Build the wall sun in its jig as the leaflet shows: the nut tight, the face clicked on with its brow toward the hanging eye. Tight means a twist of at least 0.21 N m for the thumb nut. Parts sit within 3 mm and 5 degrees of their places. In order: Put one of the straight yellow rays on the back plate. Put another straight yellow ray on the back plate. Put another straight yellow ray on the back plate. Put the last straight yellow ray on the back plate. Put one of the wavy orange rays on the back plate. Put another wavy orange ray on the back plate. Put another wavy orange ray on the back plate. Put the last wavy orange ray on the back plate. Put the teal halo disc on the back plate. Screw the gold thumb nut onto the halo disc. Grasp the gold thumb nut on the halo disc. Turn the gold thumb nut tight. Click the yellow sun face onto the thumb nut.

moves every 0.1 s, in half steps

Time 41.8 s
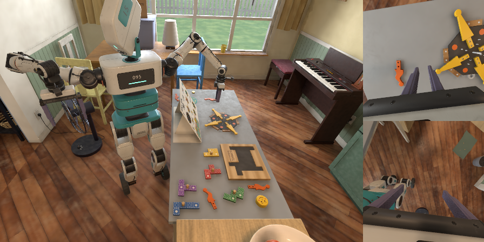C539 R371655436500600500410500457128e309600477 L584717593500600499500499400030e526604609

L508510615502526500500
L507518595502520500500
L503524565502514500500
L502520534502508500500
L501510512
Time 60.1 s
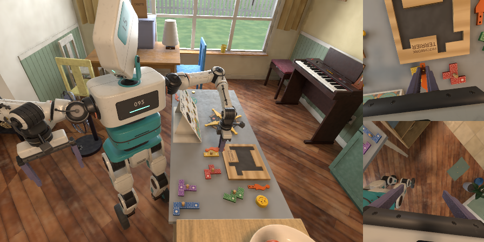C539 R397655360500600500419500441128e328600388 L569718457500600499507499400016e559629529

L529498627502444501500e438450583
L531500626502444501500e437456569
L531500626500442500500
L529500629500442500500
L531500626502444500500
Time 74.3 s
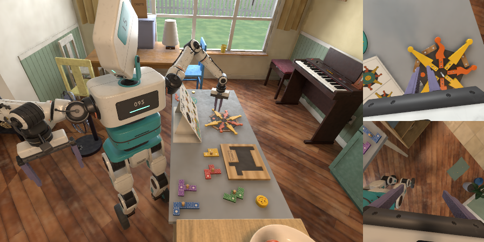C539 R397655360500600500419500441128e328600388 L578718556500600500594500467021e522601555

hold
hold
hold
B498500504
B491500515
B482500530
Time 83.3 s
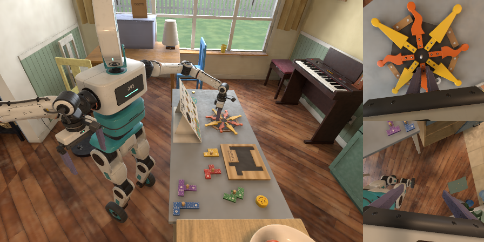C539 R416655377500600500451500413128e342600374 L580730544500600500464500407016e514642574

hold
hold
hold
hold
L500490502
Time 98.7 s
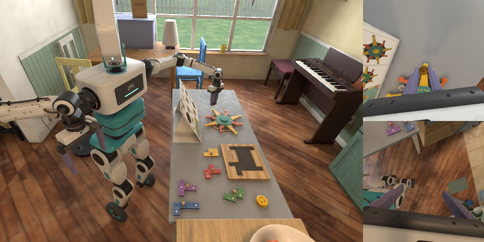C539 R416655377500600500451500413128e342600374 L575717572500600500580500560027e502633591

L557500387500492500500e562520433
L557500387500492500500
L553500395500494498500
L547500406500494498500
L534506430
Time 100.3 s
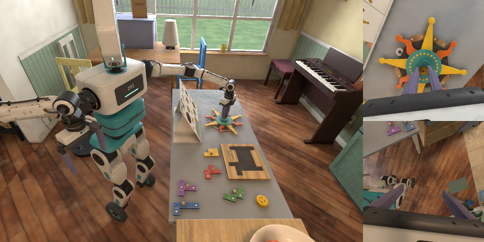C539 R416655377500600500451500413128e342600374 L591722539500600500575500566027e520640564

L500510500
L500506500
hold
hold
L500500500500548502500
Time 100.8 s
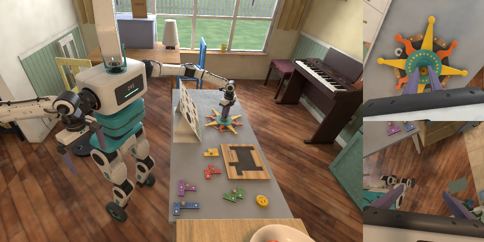C539 R416655377500600500451500413128e342600374 L591723539500600500575500566027e520641563

L500500500502596500500
L500500500500612500500e500494500
L500500500500612500500
L500500500500612500500
L500500500500612502500
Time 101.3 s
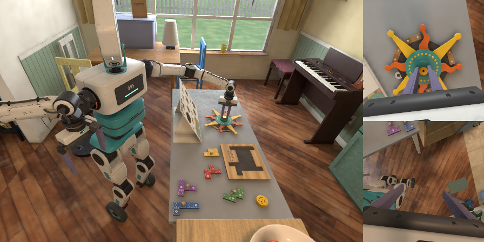C539 R416655377500600500451500413128e342600374 L591723540500600500596500470027e521641563

L498500499500614500500
L498500500500614500500e502492501
L498500500500612502500
L498500500502612500500
L498500500502614500500
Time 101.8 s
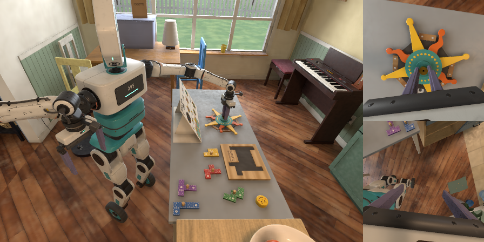C539 R416655376500600500451500413128e342600374 L591723539501600500518500402027e521640563

L498500500500614502500
L498500500500612502500
L498500500502612500500
L498500500502614500500e504494499
L498500500502614501500
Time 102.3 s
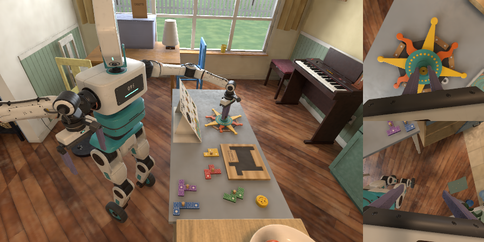C539 R416655377500600500451500413128e342600374 L591723539500600500421500439027e521640563

L498500500502612500500
L498500500500612500500
L498500500500614500500
L500500500500614500500
L500500500500612500500e500494500
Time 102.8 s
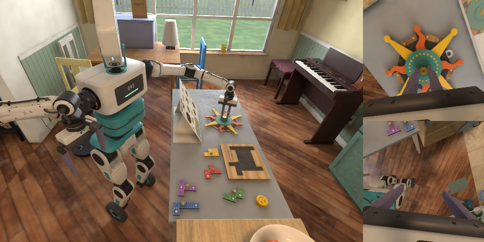C539 R416655377500600500451500413128e342600374 L591723539500600500409500542027e521641563

L500500500500612500500
L500500500502614500500
L500500500500606500500
L500500500500564500500
L500500500500520500500
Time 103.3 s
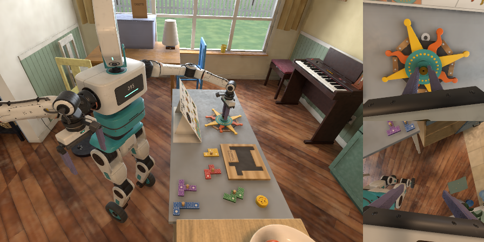C539 R416655377500600500451500413128e342600374 L591723539500600500479500598027e521641563

hold
L500500500500500500500
L500500500500500500510
L500500500500500500507
hold
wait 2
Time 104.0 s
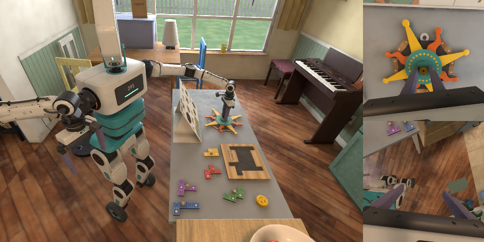C539 R416655377500600500451500413128e342600374 L591723539500600500480500598034e521641563

hold
L500500500500492500500
L500500500500452500500
L500500500500410500500e502494500
L500500500500392500500
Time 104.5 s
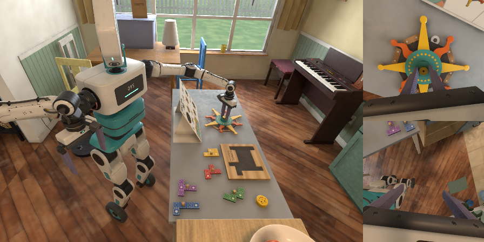C539 R416655377500600500451500413128e342600374 L591723539500600500438500579034e521640563

L500498500500388500500
L498500500500386500500
L500500500500386500500
L500500500500388500500e503498497
L500500500500388500500
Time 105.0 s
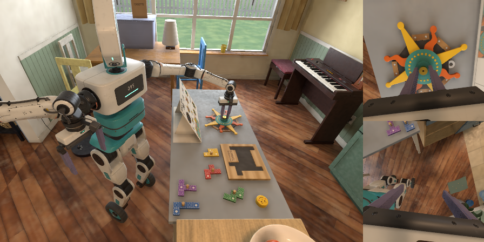C539 R416655377500600500451500413128e342600374 L591723539500600500402500482034e521640563

L500500500500386500500
L500500500500386500500
L500500500500388500500e503496497
L500500500500388500500
L500500500500386500500
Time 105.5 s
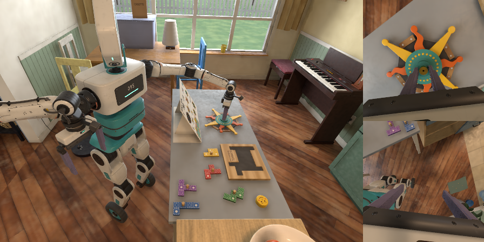C539 R416655377500600500451500413128e342600374 L591723539500600501471501404034e521640563

L498500500500386500500
L500500500500388500500
L500500500498388500500e500496500
L500502500500388500500
L500500500500386500500
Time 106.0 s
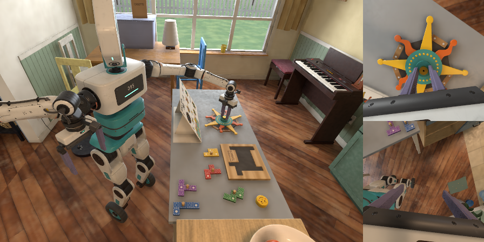C539 R416655377500600500451500413128e342600374 L591723539500600500572501430034e521640562

L500500500500386498500
L500500500500388498500
L500500500500388500500e500496500
L500500500500388500500
L500498500500388500500
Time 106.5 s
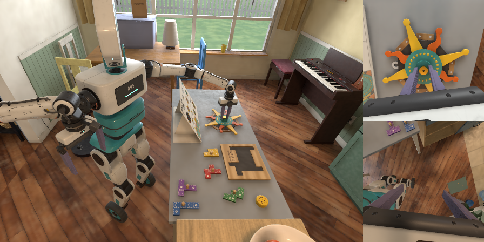C539 R416655376500600500451500413128e342601374 L591723539500600500595500531034e521641563

L500500500500394500500
L500500500500434500500
L500500500
hold
hold
L500502500500500500466
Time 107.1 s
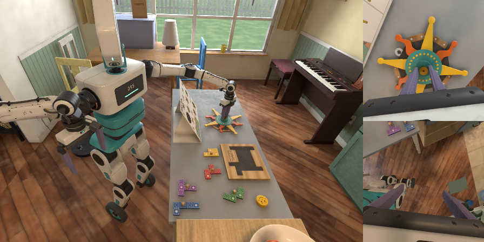C539 R416655377500600500451500413128e342601374 L591723539500600500575500566034e521641562

hold
L500500500
hold
hold
hold
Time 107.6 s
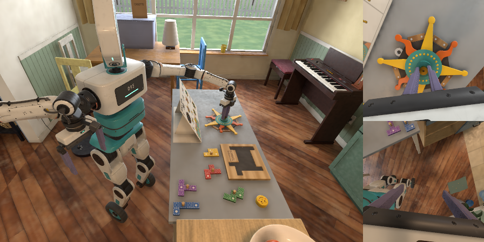C539 R416655377500600500451500413128e342601374 L591723539500600500575500566026e521641562

L500500500500526500500
L500500500500572500500
L500500500500604500500e502494500
L500500500500612500500
L500500500500612500500
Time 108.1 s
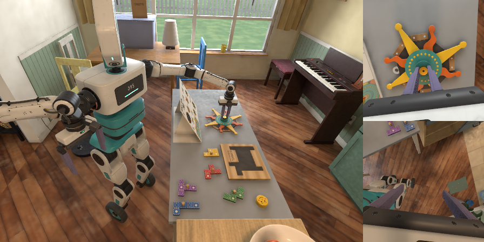C539 R416655377500600500451500413128e342600374 L591723539500600501600500492026e521641562

L500500500500612500500
L500500500500612500500
L500500500500614500500e504494499
L500500500500614502500
L500500500500612502500
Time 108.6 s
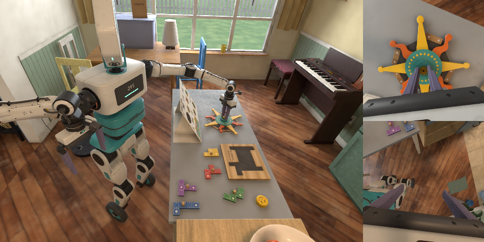C539 R416655377500600500451500413128e342600374 L591723539500600500539500408025e521640563

L500500500500612500500
L500500500500614500500
L500500500500614502500
L500500500500612500500e500494500
L500500500500612500500
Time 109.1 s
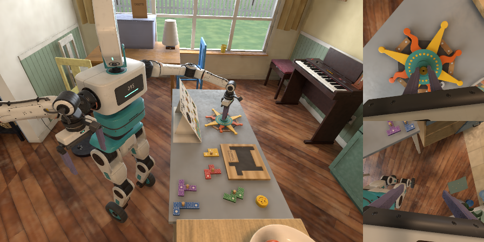C539 R416655377500600500451500413128e342600374 L591723539500600500436500423025e521641563

L500500500502614500500
L500500500500614500500
L500500500500614500500
L500500500502614500500e500496500
L500500500500612500500
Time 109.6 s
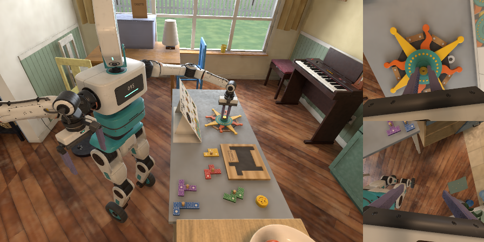C539 R416655377500600500451500413128e342600374 L591723539500600500402500521025e521641562

L500500500500612500500
L500500500500614500500
L500500500500614500500
L500500500500612500500e502494500
L500500500500586500500
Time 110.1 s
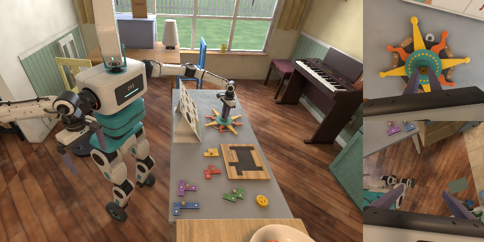C539 R416655377500600500451500413128e342600374 L591723539500600500471500596025e521640562

L500500500500540500500
L500500500500510500500
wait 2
L500500500500500500510
L500500500500500500509
hold
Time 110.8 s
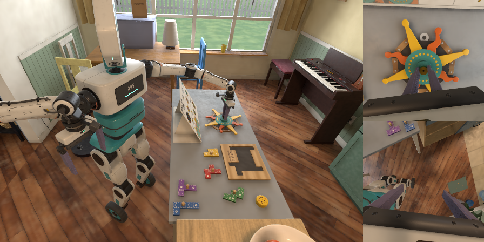C539 R416655377500600500451500413128e342600374 L591723539500600500481500598025e521640562

hold
hold
hold
L500500500500474500500
L500500500500428500500
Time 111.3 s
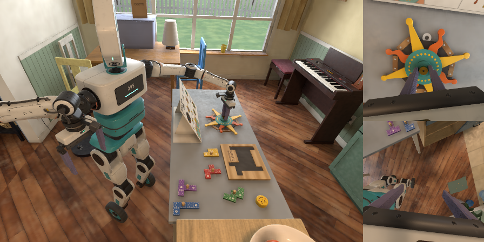C539 R416655377500600500451500413128e342600374 L591724539500600500465500594034e521640562

L500500500500396500500
L500498500500388500500
L498500500500388500500e500494502
L500500500500388500500
L500500500502386500500
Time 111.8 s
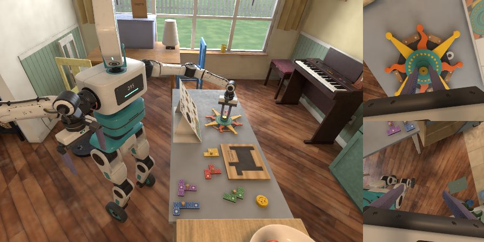C539 R416655377500600500451500413128e342600374 L591723539500600500401500514034e521640563

L500500500500386500500
L500500500500388500500
L499500502500388500500
L500500500500386500500e502496500
L500500500500386500500
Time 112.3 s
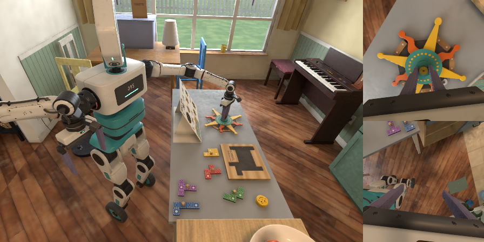C539 R416655377500600500451500413128e342600373 L591723540500600500442500418034e521641563

L500500498500388500500
L500500500500388500500
L500500500500386500500e501496498
L500500500500386500500
L500500500500388500500
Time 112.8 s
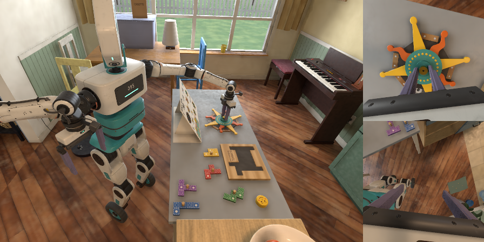C539 R416655376500600500451500413128e342600374 L591723539500600501546501411034e521640562

L500500500500388500500
L500500500500388498500
L500500500500388498500e499496504
L500500502500386500500
L500500500498386500500
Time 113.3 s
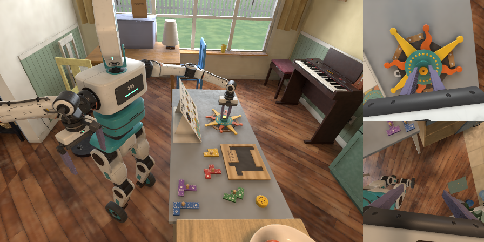C539 R416655377500600500451500413128e342600373 L591723539500600500600500500034e521641562

L500502498500388500500
L500500500500388500500
L500500500500414498500e498496507
L500500500500460498500
L500498500500490500500
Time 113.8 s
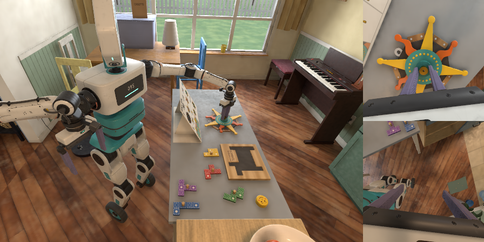C539 R416655377500600500451500413128e342601373 L591723539500600500575500566034e521641563

hold
hold
L500500500500500500466
hold
hold
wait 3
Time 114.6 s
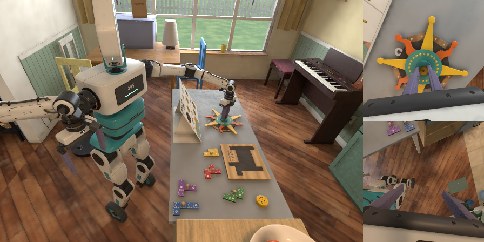C539 R416655377500600500451500413128e342601373 L591723539500600500575500566027e521641563

L500500500500526500500
L500500500500572500500
L500500500500604500500
L500500500500612500500
L500500500500612500500e502494500
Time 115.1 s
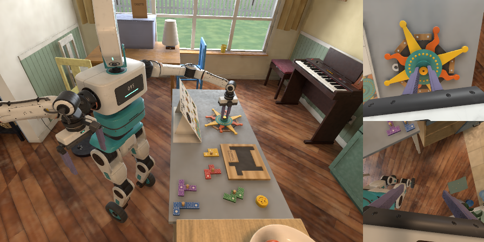C539 R416655377500600500451500413128e342601373 L591723539500600500600500503027e521641563

L500500500500614500500
L500500500500614500500
L500500500500612500500
L500500500500612500500
L500500500500614500500
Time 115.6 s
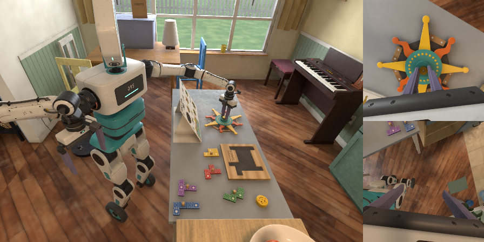C539 R416655377500600500451500413128e342601373 L591723539500600500549500413027e521641563

L500500500500614500500e500494500
L500500500500612500500
L498500500500612500500
L498500500500614500500
L498500500500614500500
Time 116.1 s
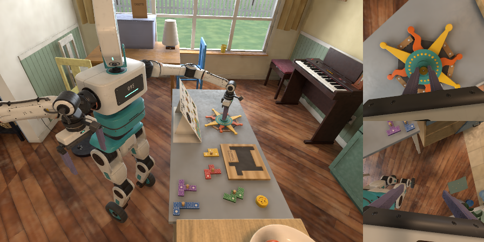C539 R416655377500600500451500413128e342600373 L591723539500600500445500417027e521641563

L500500500500612500500e503494497
L500500500502612500500
L500500500502614500500
L500500500500614500500
L500500500500612500500
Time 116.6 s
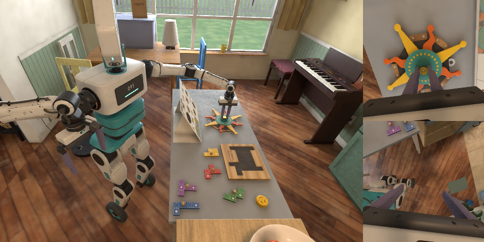C539 R416655377500600500451500413128e342601373 L591723539500600500401500511027e521641562

L500500500500612500500
L500500500500614500500e502496500
L500500500500614500500
L500500500500612500500
L500500500500586500500
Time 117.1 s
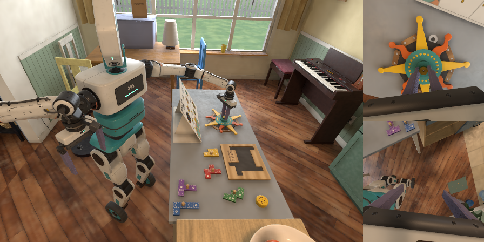C539 R416655377500600500451500413128e342600373 L591724539500600500463500593027e521641563

L500500500500542500500
hold
hold
L500500500500498500510
L500500500500498500507
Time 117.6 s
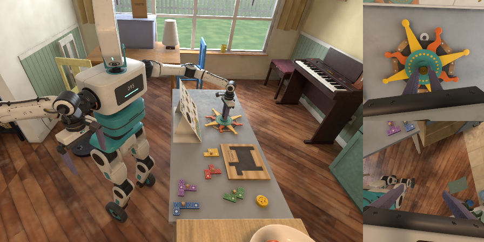C539 R416655377500600500451500413128e342600373 L591724539500600500481500598027e521641563

L500500500500500500500
hold
L500500500500492500500
L500500500500452500500
L500500500500408500500e502494500
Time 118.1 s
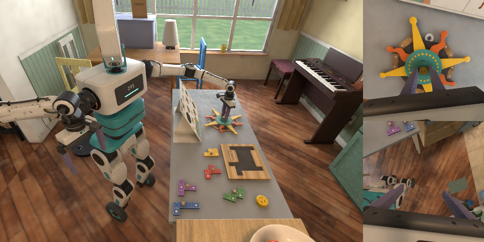C539 R416655377500600500451500413128e342600373 L591724539500600500456500590034e521641563

L500500500500390500500
L500500502500388500500
L498502500500388500500
L500500500500386500500
L500498500500386500500e500496500
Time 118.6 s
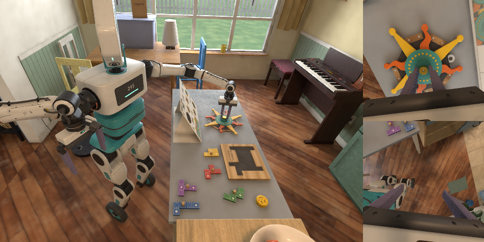C539 R416655377500600500451500413128e342601373 L591724540500600500400500503034e521641563

L500500500500388500500
L500500500500388500500
L500500500500386500500
L500500500500386500500
L500500498500388500500e501496498
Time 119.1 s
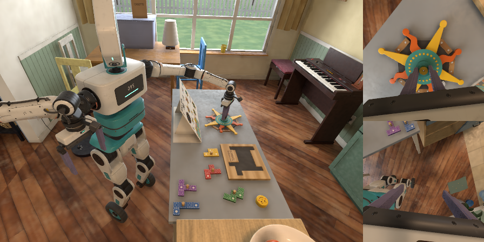C539 R416655377500600500451500413128e342601373 L591724539500600500452500413034e521641563

L500500500500388500500
L500500500500388500500
L498502500500388500500
L500500500498386500500e502496500
L500500502500386500500
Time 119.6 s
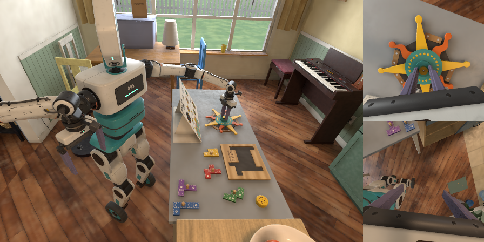C539 R416655377500600500451500413128e342601373 L591724540500600500555500417034e521641562

L500498500500388500500
L500500498500388498500
L500500500500386498500
L500500500500386500500e498496500
L500500500500388500500
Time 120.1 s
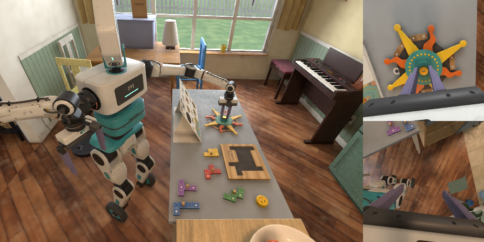C539 R416655377500600500451500413128e342601373 L591724539500600501599500510034e521641563

L500500500500388500500
L500500500500396500500
L500500500500436500500
L500500500500478500500
hold
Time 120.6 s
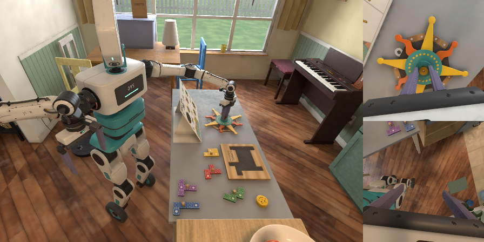C539 R416655377500600500451500413128e342601373 L591723539500600500575500566034e521641562

hold
L500500500500502498466
hold
L500500500500500500500
hold
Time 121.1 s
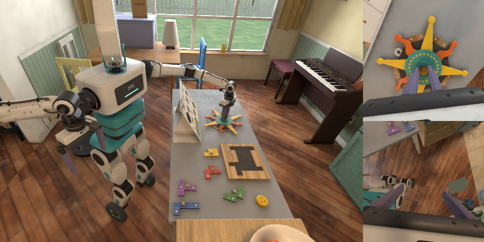C539 R416655377500600500451500413128e342601373 L591723539500600500575499566027e520641563

hold
hold
L500500500500508500500
L500500500500548500500
L500500500500590502500e503494495
L500500500500610502500
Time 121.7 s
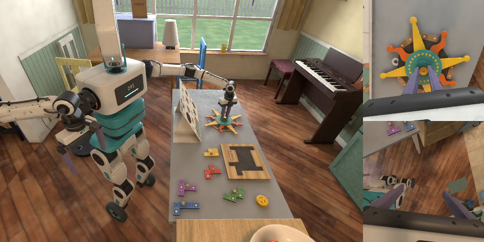C539 R416655377500600500451500413128e342601373 L591724540500600501597500524027e521641563

L500500500500612500500
L500500500500612500500
L500500500500614502500
L500500498500614502500e501498496
L500500500500612500500
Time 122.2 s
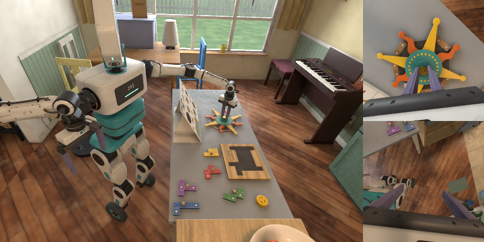C539 R416655377500600500451500413128e342601373 L591724539500600500566500425027e521641563

L498500500500612500500
L498500500500614502500
L498500500500614502500e500494498
L498500500500612500500
L498500500500612500500
